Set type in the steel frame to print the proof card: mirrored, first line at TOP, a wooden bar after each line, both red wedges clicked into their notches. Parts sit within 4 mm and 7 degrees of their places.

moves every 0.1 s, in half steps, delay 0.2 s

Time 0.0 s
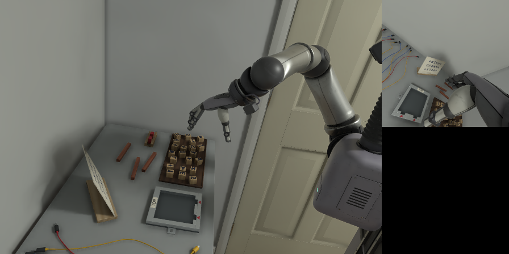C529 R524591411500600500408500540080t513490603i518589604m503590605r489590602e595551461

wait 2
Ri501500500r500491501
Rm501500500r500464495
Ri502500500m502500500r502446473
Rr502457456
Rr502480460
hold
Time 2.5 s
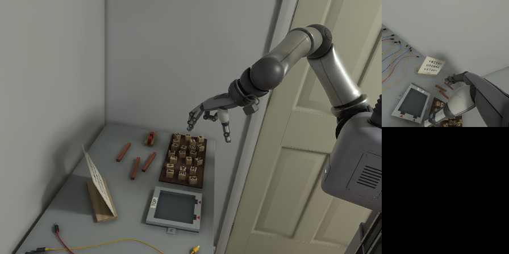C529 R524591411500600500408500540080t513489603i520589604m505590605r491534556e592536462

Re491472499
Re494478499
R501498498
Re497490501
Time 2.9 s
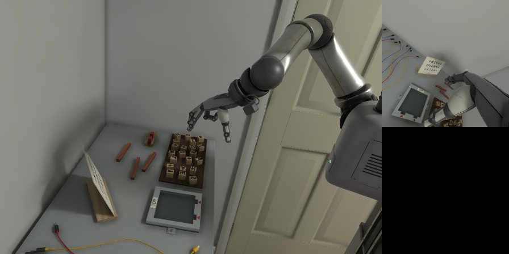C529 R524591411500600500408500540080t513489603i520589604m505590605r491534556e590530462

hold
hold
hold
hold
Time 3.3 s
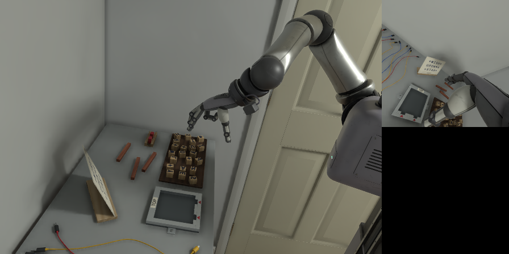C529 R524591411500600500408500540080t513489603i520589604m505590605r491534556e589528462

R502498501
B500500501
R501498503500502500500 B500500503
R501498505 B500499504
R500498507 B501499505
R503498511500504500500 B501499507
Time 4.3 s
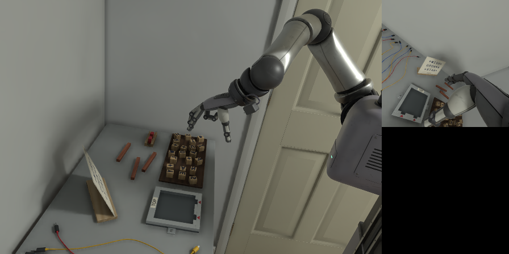C529 R524591411500600500408500539080t513489603i520589604m505590605r491534556e588528463

R502500520500506500500 B501499513
R504500521500506500500 B501499514
R503498523500508500500 B501498515
R504498525500508500500 B502498516
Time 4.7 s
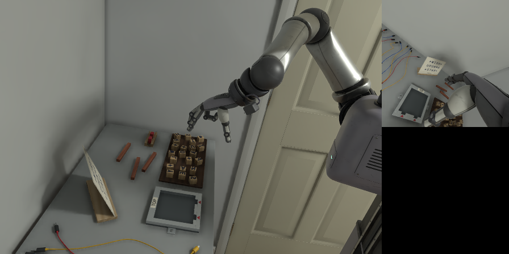C529 R524591411500600500408500539080t513489603i520589604m505590605r491534556e587527463

R504498528502510501500 B502498517
R504500528502510501500 B502498518
R504498528500510500500 B501498519
R505498531500510500500 B502498520
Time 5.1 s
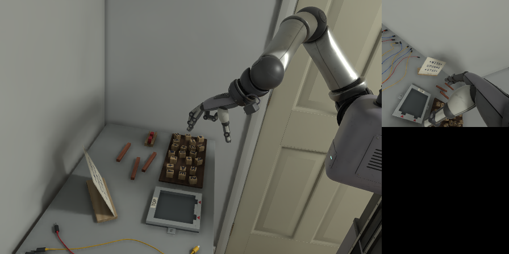C529 R524591410500600499408500539080t513489603i520589604m505590605r491534556e585527464

R506500534500510500500 B502498521
R505500535500510500500 B502497521
R505500535500510500500 B502497522
R507498536500512500500 B502497523
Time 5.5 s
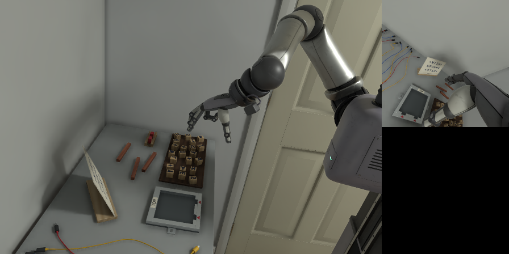C529 R524591410500600500408500539080t513489603i520589604m505590605r491534556e582526465

R507498536500512500500 B502498523
R507498536501512498500 B502498523
R506500538501512498500 B502497524
R506500538500512500500 B502497524
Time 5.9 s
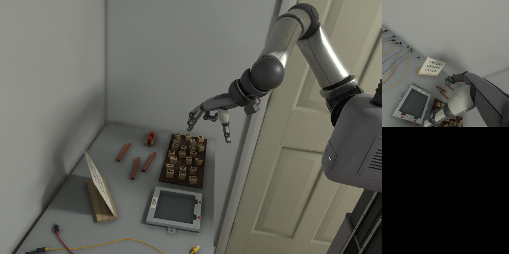C529 R524591410500600499408500539080t513489603i520589604m505590605r491534556e580526466

R506500541500512500500 B503497524
R507498539502512501500 B503497525
R506498538502512501500 B502497525
R506498538500514500500 B502498525
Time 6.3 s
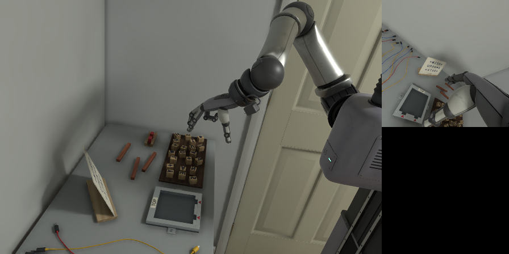C529 R524591410500600499408500539080t513489603i520589604m505590605r491534556e577525468

R507498539500514500500 B502498525
R507500539500512500500 B503497524
R504500540500512500500 B503497524
R504500540500512500500 B502497524
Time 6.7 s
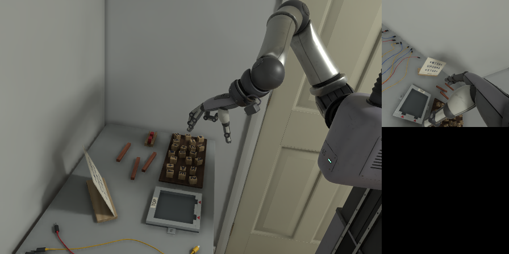C529 R524591410500600500408500539080t513489603i520589604m505590605r491534556e573525468

R506498538500512500500 B502497524
R509498536503512499500 B502497523
R507498536500512500500 B502498522
R505500535500512500500 B502498522
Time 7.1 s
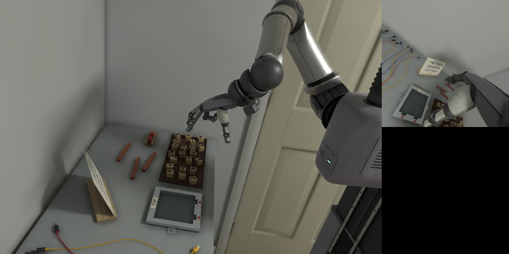C529 R524591410500600499408500539080t513489603i520589604m505590605r491534556e570524470

R506500534500512500500 B502498522
R506500534501510498500 B502498521
R505498531500510500500 B502498520
R506498529500510500500 B502497519
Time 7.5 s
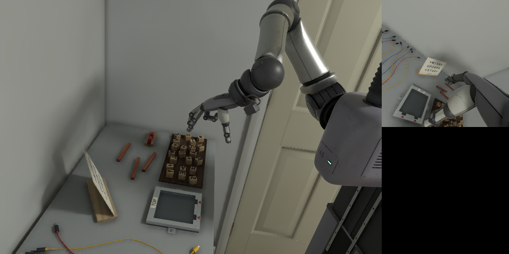C529 R524591410500600499408500539080t513489603i520589604m505590605r491534556e567524471

R504498528502510501500 B502497518
R504500528502508501500 B502498517
R504500525500508500500 B501499516
R505498524500508500500 B501499515
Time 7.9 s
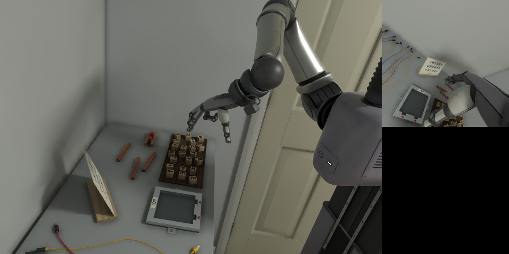C529 R524591410500600500408500539080t513489603i520589604m505590605r491534556e565524471

R506498522500508500500 B501498514
R504498521500508500500 B501498513
R502500520 B501499512
R504500516501506498500 B501499511
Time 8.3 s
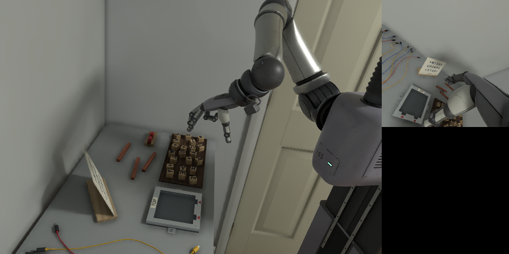C529 R524591410500600500408500539080t513489603i520589604m505590605r491534556e563525472

R505500512 B501499510
R503498511502504501500 B501499508
R503498511502504501500 B501499507
R502498508 B501499506
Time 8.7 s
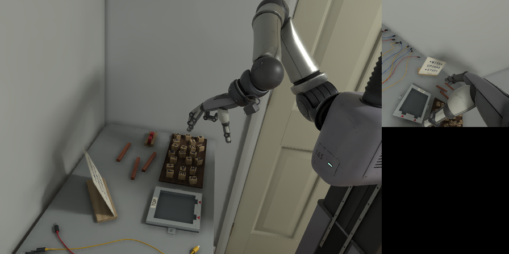C529 R524591410500600500408500539080t513489603i520589604m505590605r491534556e561525472

R503500506500502500500 B500500504
B500500502
hold
hold
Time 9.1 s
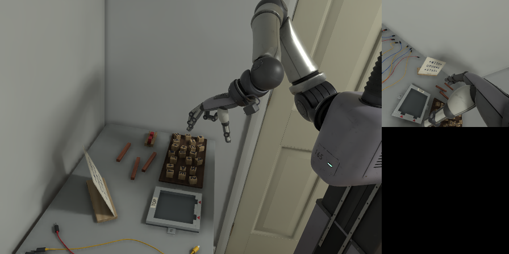C529 R524591410500600500408500539080t513489603i520589604m505590605r491534556e560525473

R500500500
hold
hold
hold
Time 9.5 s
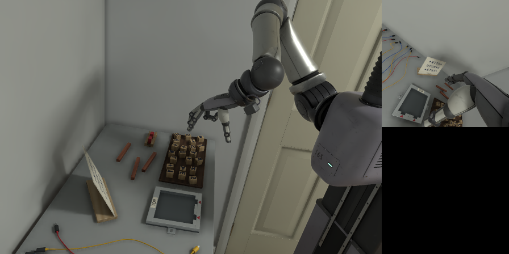C529 R524591411500600500408500539080t513489603i520589604m505590605r491534556e560525473

R499506506500498500500t500508501i500489501m500492500
R494516518500494500500t500512501i500485501m500488500
R489534538502490501500t500512501i500487500m500488500
R484550555501486503500t500512500i500489500m500488500
R480568574501486503500t500512500i500488500m500488500
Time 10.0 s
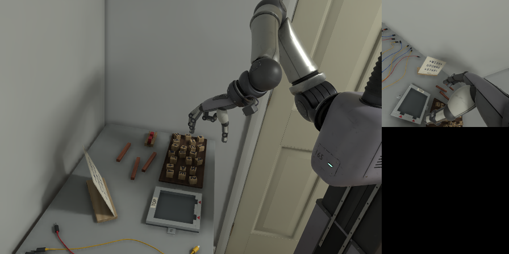C529 R524592412500600500407500538072t513496604i520579606m505583605r491534556e560526474

R478580585501484503500t500513500i500488500m500488500
R476588588502484501500t500511500i500495500m500489500
R476592588500484500500t500503500i500496500m500495500
R477594586500484500500t500503500m500496500
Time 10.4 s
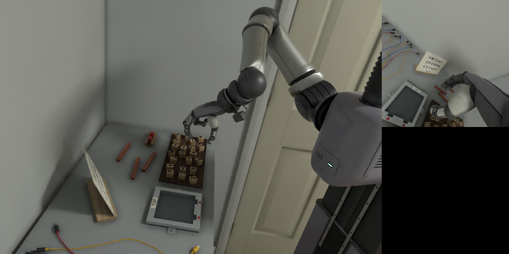C529 R520602424499600500405498530043t513511605i520564605m505568605r491534556e560533486

R477596586501484503500t500501500m500499500
R478598585501484503500t500506499i500497499m500496499r500500498e540610582
R478598580501484503500t500501500i500499500m500499500r500500499
R481590572501484503500t500505499i500497499m500497499e557626566
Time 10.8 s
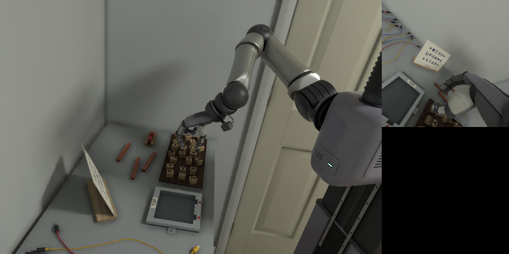C529 R515621441498600500402498520032t513516605i520561605m505561605r491534556e564548501

R483578560501484503500t500499500i500501500m500501500r500500501e566640557
R488560544501486503500e562636541
R493544531502488501500e552610521
R495526520502492501500t500499500e536568510
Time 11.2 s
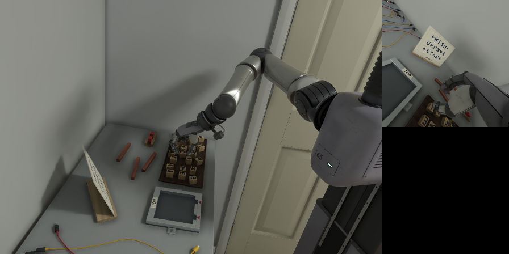C529 R512636453497600500401497510027t513519604i520559605m505560605r491534555e573569513

R497514512e523538504
Re512518503
R500502500500498500500
hold
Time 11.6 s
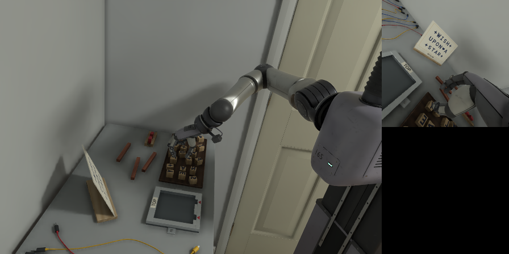C529 R511640457497600500400497506029t513518604i520560605m505561605r491534556e580584516

hold
R499498497
hold
hold
hold
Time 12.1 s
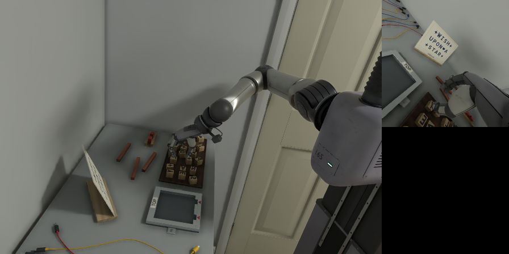C529 R511641457497600500400497505029t513518604i520560605m505561605r491534556e581585516

hold
hold
R500498496
hold
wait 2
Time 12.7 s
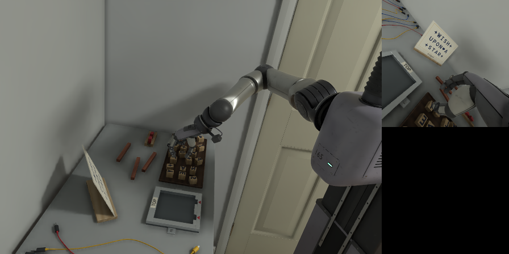C529 R511641457497600500400497505029t513518604i520560605m505561605r491534556e581584516

hold
R500500500500508500500
R500502500502518501500
R498502503502530501500e451426485
R499504506502540501500
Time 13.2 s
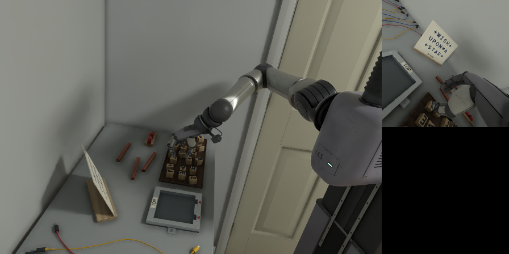C529 R511641457497600500400497507029t513518604i520560605m505561605r491534556e580583516

R499508506499546502500
R498510508499548502500
R497510510500548500500
R496510511500550500500
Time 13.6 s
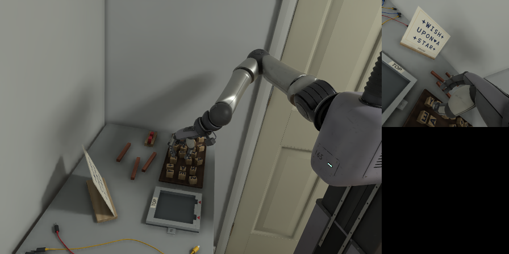C529 R511642459496600501405496530029t513518604i520560605m505561605r491534556e571570513

R497510512500550500500
R498510511500550500500
R498508511500550500500
R498508511502548501500
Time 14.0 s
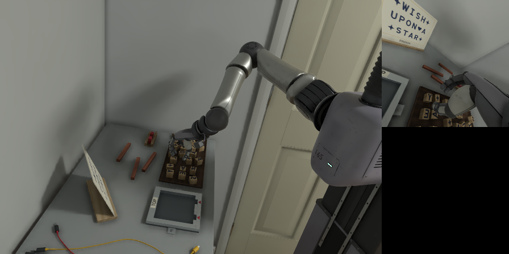C529 R510644461497600502417496556029t513518604i520560605m505561605r491534556e562563506

R497510512502548501500
R497510512502548501500
R498510511500550500500
R498510511500550500500
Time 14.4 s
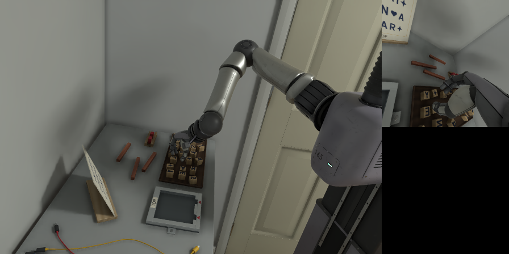C529 R510646463497600503437496578029t513518604i520560605m505561605r491534556e555561500

R498510511500550500500
R498510511500548500500
R498510511500548500500
R498512511500548500500
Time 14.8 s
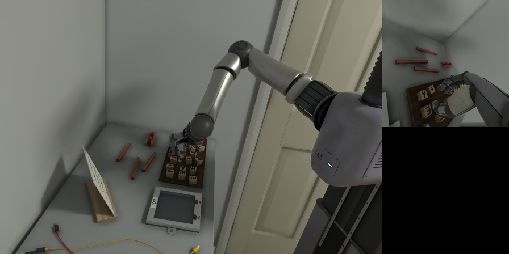C529 R509648465498600504463496593029t513518604i520560605m505561605r491534556e551561495

R498510511501550498500
R498512511503550499500
R497510512502550501500
R497510510502548501500
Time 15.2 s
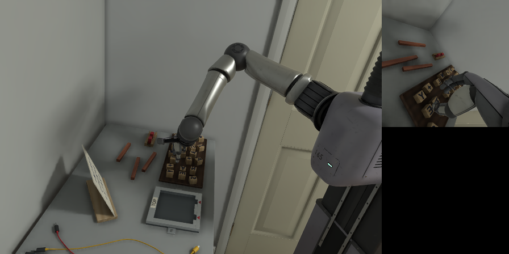C529 R509650468500600504491496600029t513518604i520560605m505561605r491534556e547563491

R498510511500548500500
R498512511500548500500
R498512511500550500500
R498512511500550500500
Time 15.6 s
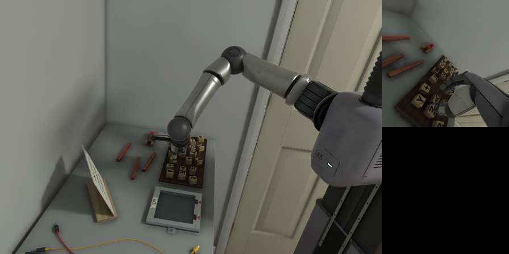C529 R508652469501600505517495598029t513518604i520560605m505561605r491534556e545565488

R498510511500548500500
R498510511500548500500
R498510511500548500500
R498512511500550500500
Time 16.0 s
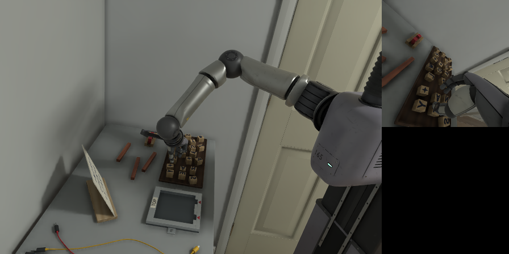C529 R508654472503600504548495588029t513518604i520560605m505561605r491534556e543568486

R498512511500550500500
R498512511502550501500
R498512511502548501500
R498512511500548500500
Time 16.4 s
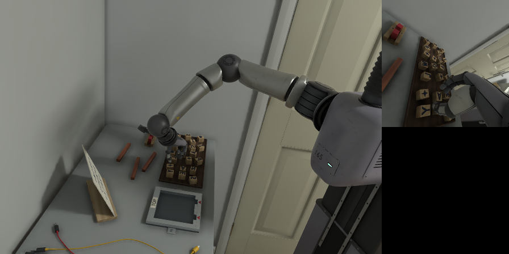C529 R507657474504600503572495570029t513518604i520560605m505561605r491534556e542571485

R498510511500548500500
R498510511500550500500
R499510509500550500500
R500508507500548500500
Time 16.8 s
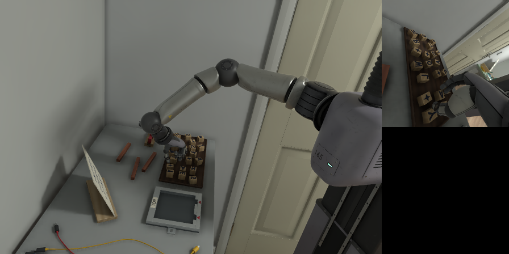C529 R506659476505600502589495546029t513518604i520560605m505561605r491534556e541575484

R500506507500542500500
R500504504500536500500
R501502503500526500500
R502500501500516500500
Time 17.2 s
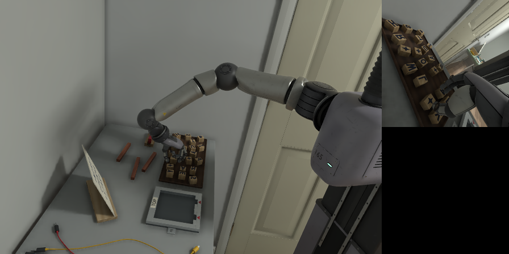C529 R506661477505600501598495520029t513518604i520560605m505561605r491534556e541578484

R503498499500508500500
R503498499500504500500
hold
hold
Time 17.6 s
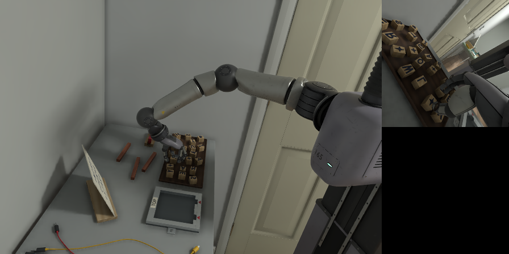C529 R506661478506600500599494511029t513518604i520560605m505561605r491534556e541579484

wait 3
R503498499
hold
hold
R504498500500492500500
R506498501500484500500
R509496505500470500500
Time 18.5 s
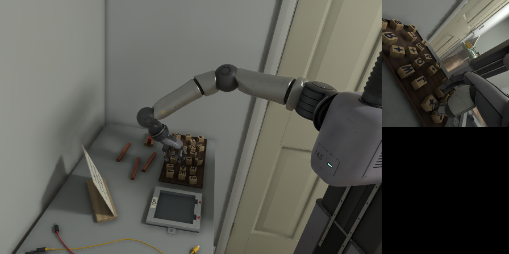C529 R506661478506600500599494510029t513518604i520560605m505561605r491534556e541579484

R509494508502462501500
R512494512502454501500
R515494514500452500500e510486522
R515494514500452500500
